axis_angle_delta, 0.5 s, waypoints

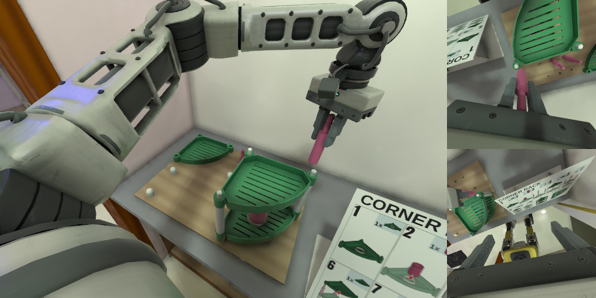R 389 -106 507, 0 0 -100, 0 -100 0, 110. L 500 99 313, 0 0 -100, 35 94 0, 22. Base. Head 40 39. Camera 105 55 551, 59 50 -63, 64 -76 0

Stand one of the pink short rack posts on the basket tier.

right position: 0.0 0.0 0.0
left position: -1.0 -1.2 -0.6; rotation: -0.47 0.01 0.88 0.8; gripper: 0.0
base: 0.0 0.0 0.0
